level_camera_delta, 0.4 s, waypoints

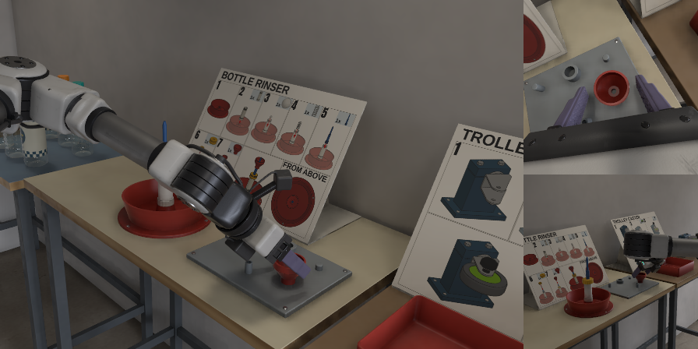R 64 430 735, 58 72 39, 55 0 -83, 74. Base. Camera 1287, 2 36 93, 100 -5 0

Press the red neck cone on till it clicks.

R506508503500500500467
